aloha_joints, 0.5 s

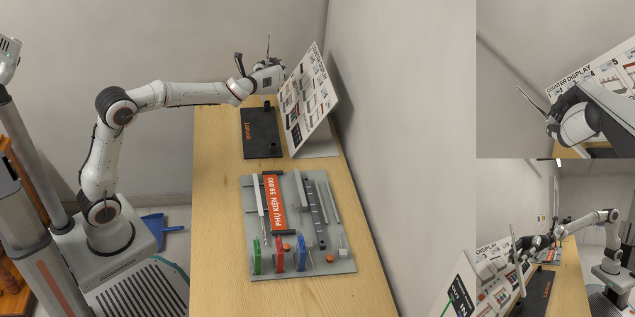R joints 3 16 94 101 25 -37, 849 101 256, 55 80 -25, 82 -57 -4, 10, tips 22 51 176, 34 83 178, 9 82 177, -15 61 79, -31 60 73. Torso joints 350. Base. Camera -112 -1056 1168, 42 60 -68, 80 -60 -3
[0.061, 0.288, 1.642, 1.763, 0.436, -0.640, 0.07, 0.022, 0.051, 0.176, 0.034, 0.083, 0.178, 0.009, 0.082, 0.177, -0.015, 0.061, 0.079, -0.031, 0.060, 0.073, 0.350, 0.000, 0.000, 0.000]

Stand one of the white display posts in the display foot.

[0.049, 0.303, 1.629, 1.823, 0.440, -0.724, 0.00, 0.028, 0.078, 0.166, 0.031, 0.067, 0.172, 0.008, 0.066, 0.170, -0.014, 0.060, 0.079, -0.031, 0.060, 0.073, 0.350, 0.000, 0.000, 0.000]
